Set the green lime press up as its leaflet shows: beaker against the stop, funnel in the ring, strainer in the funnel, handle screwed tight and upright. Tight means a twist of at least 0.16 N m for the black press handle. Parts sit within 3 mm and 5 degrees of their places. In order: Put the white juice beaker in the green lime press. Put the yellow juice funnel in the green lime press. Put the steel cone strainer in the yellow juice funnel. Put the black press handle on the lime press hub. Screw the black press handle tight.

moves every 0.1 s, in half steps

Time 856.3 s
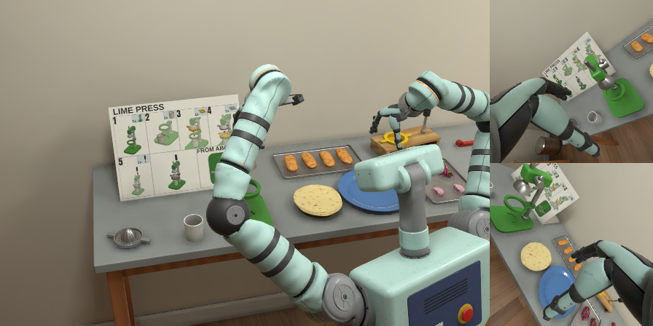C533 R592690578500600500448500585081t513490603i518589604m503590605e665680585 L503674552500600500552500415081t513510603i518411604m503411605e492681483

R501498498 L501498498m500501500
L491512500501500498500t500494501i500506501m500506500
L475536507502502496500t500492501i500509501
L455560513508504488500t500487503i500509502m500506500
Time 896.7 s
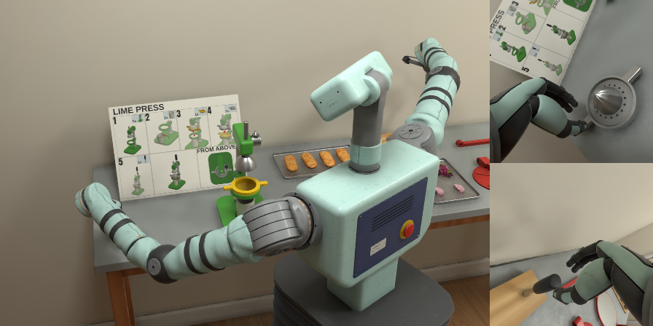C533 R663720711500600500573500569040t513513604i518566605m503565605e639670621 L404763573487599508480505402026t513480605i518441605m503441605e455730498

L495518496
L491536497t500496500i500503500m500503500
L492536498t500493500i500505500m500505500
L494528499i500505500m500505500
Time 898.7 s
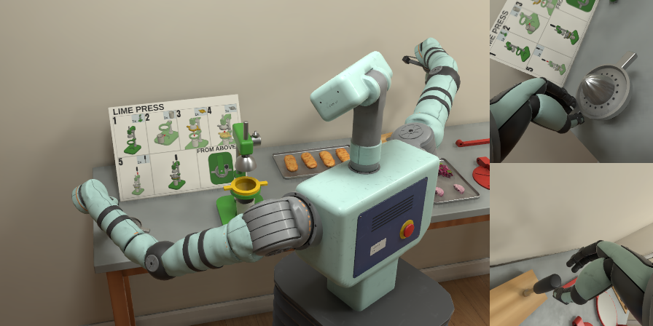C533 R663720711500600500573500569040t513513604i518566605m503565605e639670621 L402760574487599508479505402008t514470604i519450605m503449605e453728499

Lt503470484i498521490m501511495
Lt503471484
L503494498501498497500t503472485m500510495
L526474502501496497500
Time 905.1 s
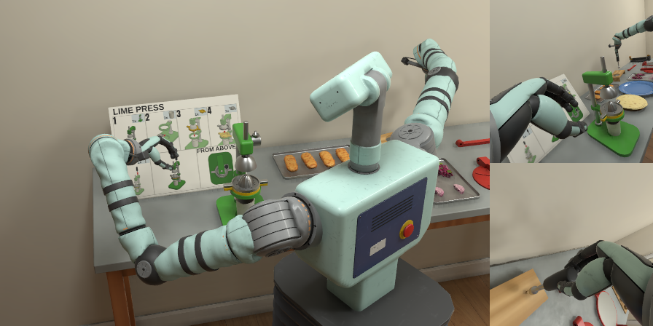C533 R663721712500600500573500569018t512525604i517556605m503555605e638670621 L451700563562577517482534408027t512481604i518441605m504441605e449725491

Rt502523491 L496490491
Ri500484495
Rm500492497
hold
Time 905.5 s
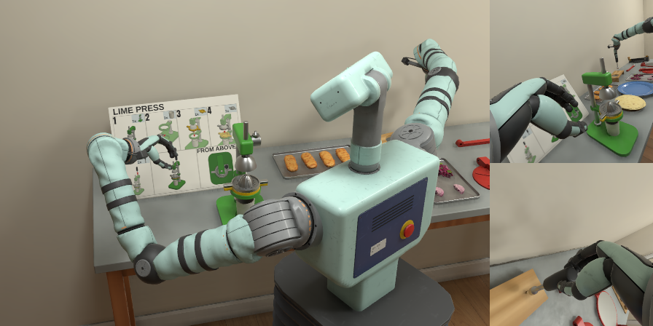C533 R663721712500600500573500569018t512525604i518556605m503555605e638670621 L451700563562577516482534408027t512481604i518441605m504441605e448724491

hold
Rt502521492i499486495m501493497
L499500496
Rt502520493m501493498
L499498496
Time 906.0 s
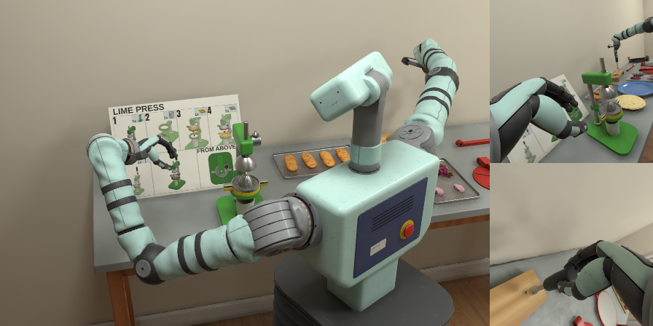C533 R663721712500600500573500569018t512525604i518556605m504555605e638670621 L451700563562577516482534408027t512481604i518441605m504441605e448724491

hold
Rt503519493i499487496
R487486487m500494497
R462474470502496499500i499488496
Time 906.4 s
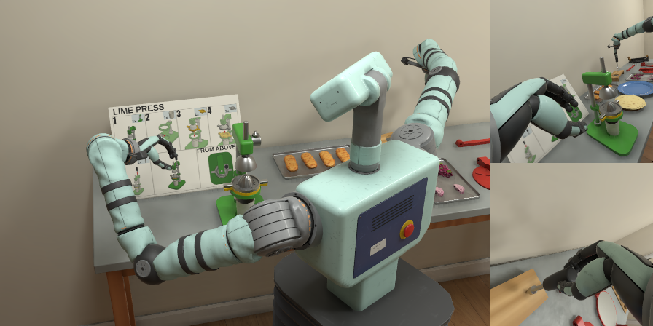C533 R662720711500600500573500569018t513525604i518556605m504555605e639669620 L451700563562577516482534408027t512481604i518441605m504441605e448724491

R438462453501490502500t502518494
R425456440501486502500t502519493i499487496
R418456437500480500500t502520493i499486496m501493498
R414460438498476501500t502521492i499486495
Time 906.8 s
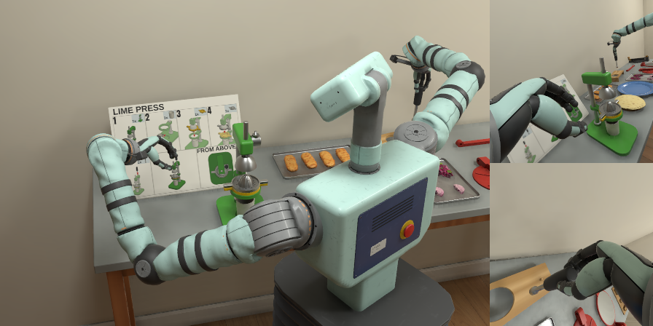C533 R646712700501600501565498576018t513525604i518556605m503555605e652661609 L451700563562577516482534408027t512481604i518441605m504441605e448724491

R414462438498472501500
R414462438498470501500
R414462438498468501500
R414462435498466501500
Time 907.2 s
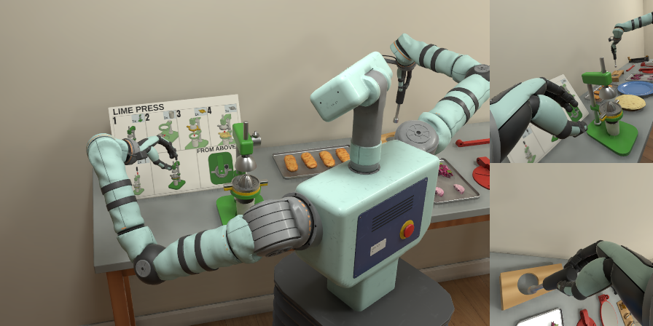C533 R627705687501600502546498589018t513525604i519556605m504555605e658661603 L451700563562577516482534408027t512481604i518441605m504441605e448724491

R414462435498462501500t503520493
R414462438496460501500
R414464438496460501500
R414464438498460501500
